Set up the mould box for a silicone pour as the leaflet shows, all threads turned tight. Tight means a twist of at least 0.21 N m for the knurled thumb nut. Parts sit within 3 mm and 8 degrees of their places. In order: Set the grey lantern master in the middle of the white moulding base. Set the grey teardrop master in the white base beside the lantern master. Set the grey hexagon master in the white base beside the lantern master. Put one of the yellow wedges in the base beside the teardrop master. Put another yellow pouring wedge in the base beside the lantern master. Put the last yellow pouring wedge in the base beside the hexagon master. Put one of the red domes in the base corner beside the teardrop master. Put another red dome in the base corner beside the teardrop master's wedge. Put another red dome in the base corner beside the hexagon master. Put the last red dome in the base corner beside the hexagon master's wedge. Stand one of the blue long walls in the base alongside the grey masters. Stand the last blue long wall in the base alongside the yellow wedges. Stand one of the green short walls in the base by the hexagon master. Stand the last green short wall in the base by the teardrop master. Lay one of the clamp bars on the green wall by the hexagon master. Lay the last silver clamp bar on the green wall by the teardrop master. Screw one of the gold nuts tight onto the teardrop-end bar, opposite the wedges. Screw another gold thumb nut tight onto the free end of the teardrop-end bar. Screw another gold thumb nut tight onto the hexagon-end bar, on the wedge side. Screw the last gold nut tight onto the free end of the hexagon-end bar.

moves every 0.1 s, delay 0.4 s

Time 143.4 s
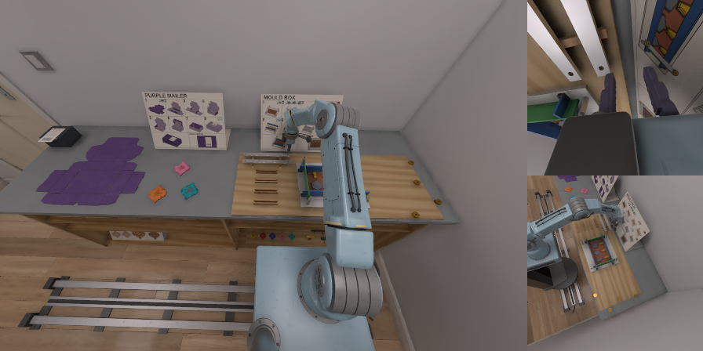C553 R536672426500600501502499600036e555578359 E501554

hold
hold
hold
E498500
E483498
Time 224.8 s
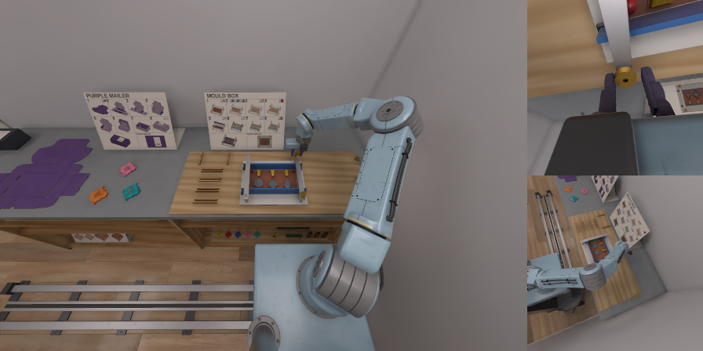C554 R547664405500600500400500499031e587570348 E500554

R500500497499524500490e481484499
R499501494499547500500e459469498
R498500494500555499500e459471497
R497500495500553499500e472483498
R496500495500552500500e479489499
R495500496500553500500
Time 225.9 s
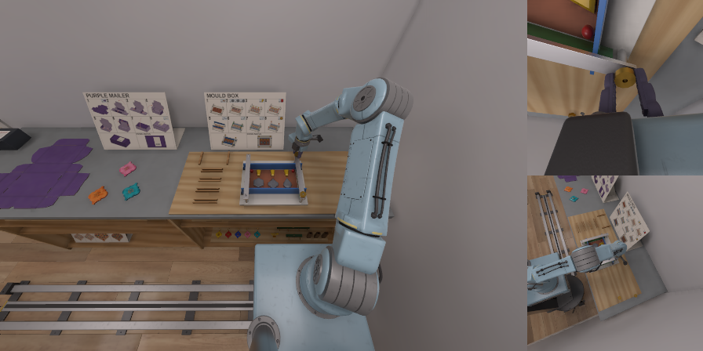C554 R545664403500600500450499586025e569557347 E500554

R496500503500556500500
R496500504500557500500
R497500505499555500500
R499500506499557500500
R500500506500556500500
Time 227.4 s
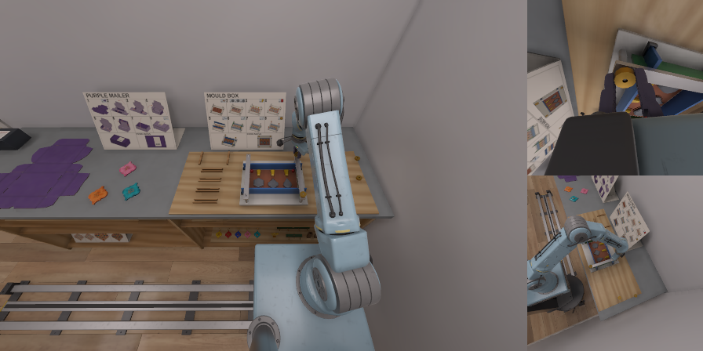C554 R542664408500600501535501406025e533558349 E500554

R505501495500556500500
R504501494500556500500
R503501494500556500500
R502501493500556500500
R500501493500556500500
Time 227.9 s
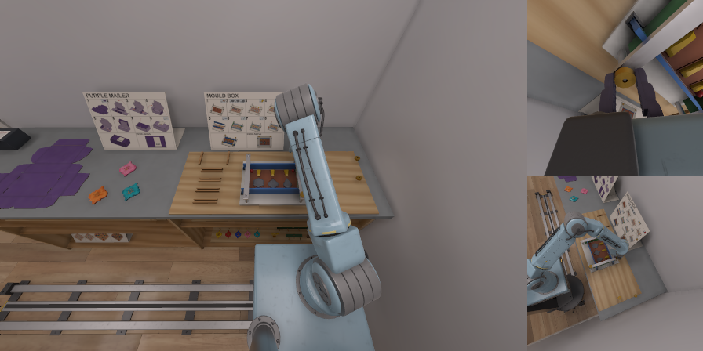C554 R546664408500600501434501425025e522562349 E500554

R499501493500556500500
R498500495500547500500
R498500496500535500510
R499500498500520500508
hold
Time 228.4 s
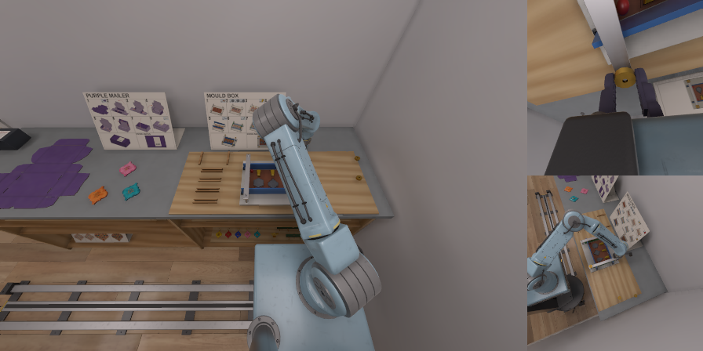C554 R547664405500600501403500522025e509569348 E500554

hold
hold
R500501499
R501501498
R502500498
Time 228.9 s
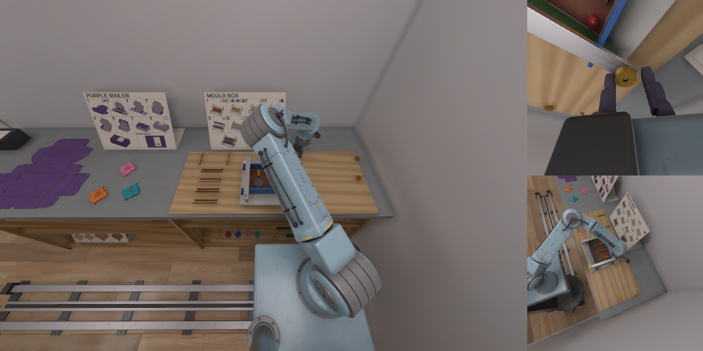C554 R546664403500600501429499570033e502574347 E500554

hold
hold
hold
R502500503500476500500
R503500506500453500500
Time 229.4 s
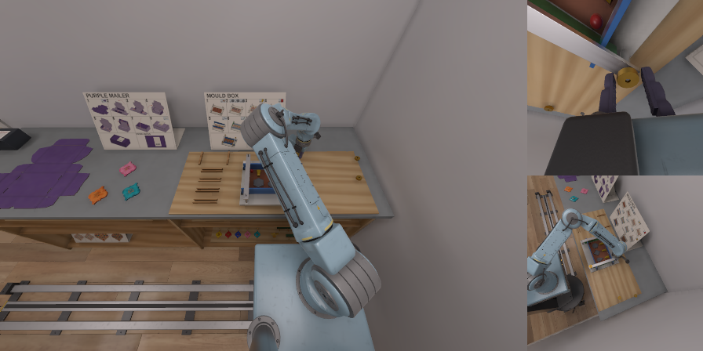C554 R547664403500600501429499570033e502574347 E500554

R503500508500444500500
R501500507500444500500
R500499507500444500500
R499499508500443500500
R496500508500443500500
R495500506499443500500
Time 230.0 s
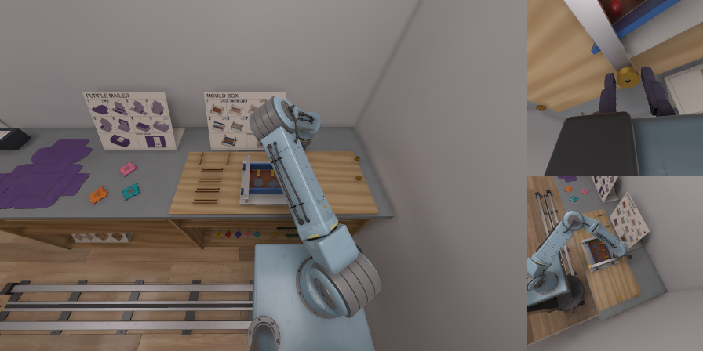C554 R547664405500600501402500521033e510569348 E500554

R494499505500443500500
R493500503500445500500
R492500502500444500500
R492500500500443500500
R493500499500443500500
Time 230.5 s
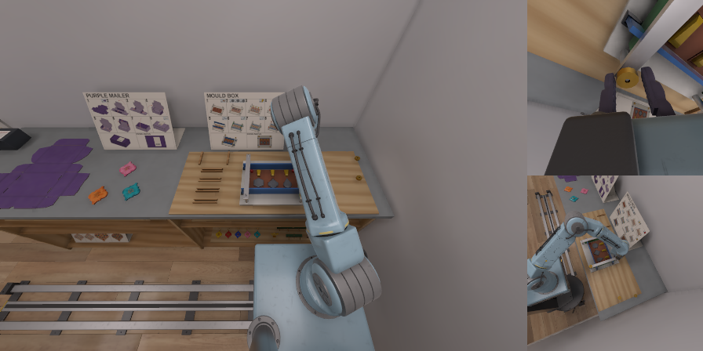C554 R546664408500600501428501431033e522563349 E500554

R493500497499443500500
R494500495499444500500
R495500494500445500500
R497499493500444500500
R498500493500444500500
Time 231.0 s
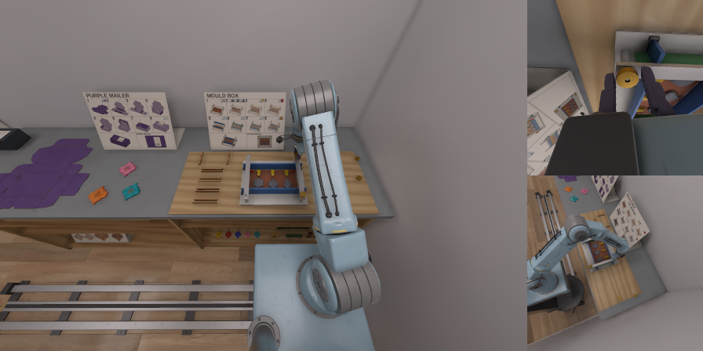C554 R542664409500600501536501407033e532559349 E500554

R499500493500444500500
R501500492500444500500
R502500492500444500500
R504500493500444500500
R505500495500444500500
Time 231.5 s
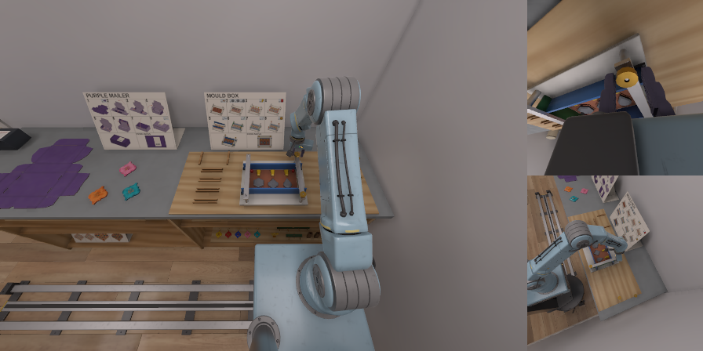C554 R540664406500600500597500477033e543556348 E500554

R507500496500444500500
R508500497500443500500
R508500499500445500500
R507500500499445500500
R507500502499446500500
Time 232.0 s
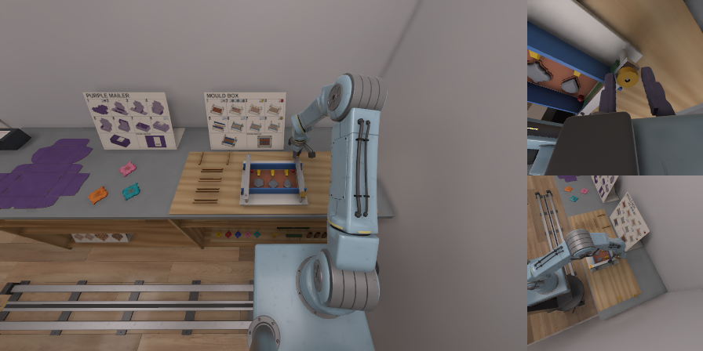C554 R541664403500600500567499574033e555554347 E500554

R507501503500447501500
R506500504500449501500
R505500505500449500500e526515502
R503501506500449500500e537524503
R502500506500456500500e534525503
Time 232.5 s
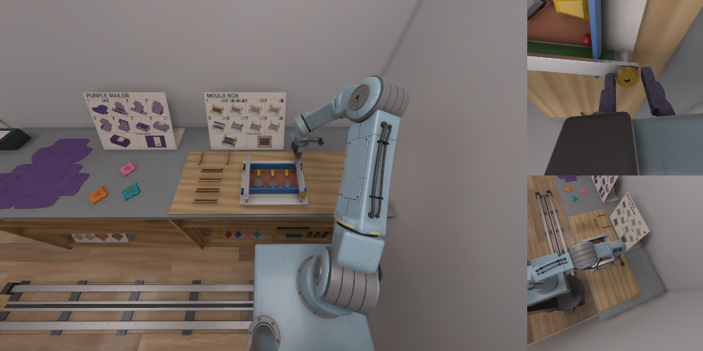C554 R545664402501600500458500591033e568557347 E500554

R499499506500465500500e518517502
R497500503500478500500
R499501501500490500500
R500501500500498500486
hold
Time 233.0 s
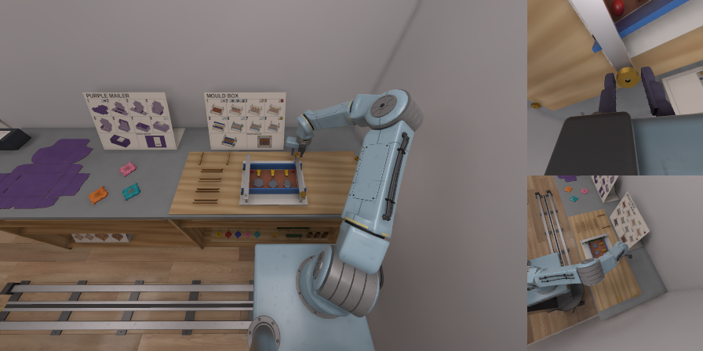C554 R547664405500600500402500520033e584566347 E500554

R499500500
hold
hold
hold
R500500500500500500490
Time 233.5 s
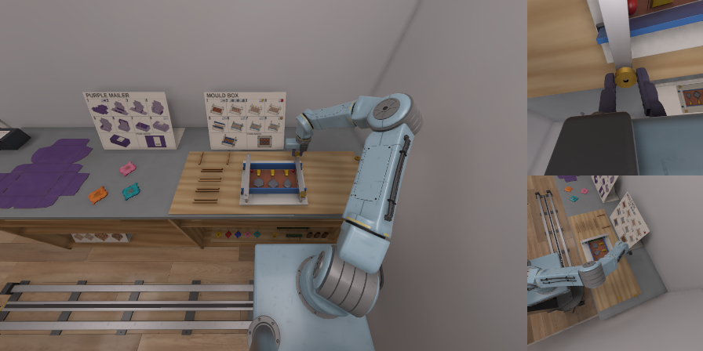C554 R547664405500600500400500499027e585568348 E500554

hold
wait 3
R500500497500521500500e482485499
R499500495500543500500e465474498
R498500494500551500500e468478498
R497500495500552500500e477486498
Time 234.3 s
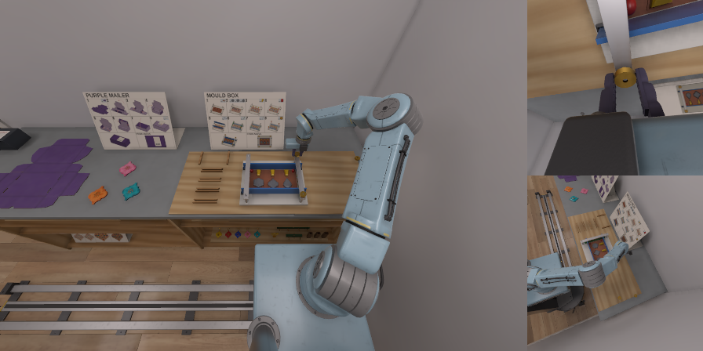C554 R547664405500600500400500499026e585568348 E500554

R496500495500553500500
R495500496500553500500
R495500497500553500500
R494500499499556500500
R494500500499557500500
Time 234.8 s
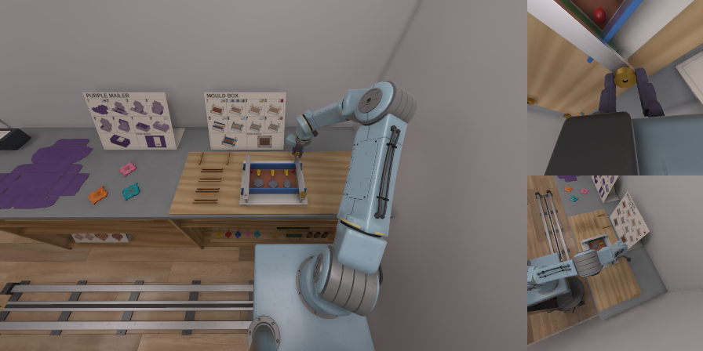C554 R546664403500600500424500565026e573559347 E500554

R494500501500557499500
R495500503500556499500
R495500504500557500500
R496500505500556500500
R497500505500556500500
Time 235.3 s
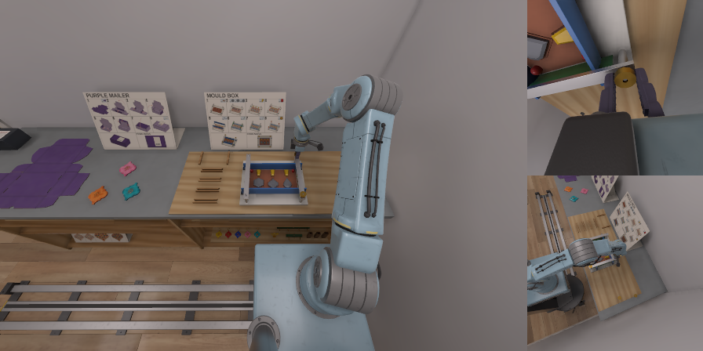C554 R543664402500600500518500598026e562555347 E500554

R499500506500555500500
R500500506500557500500
R501500506500556499500
R503500506500556499500
R504500505500557500500
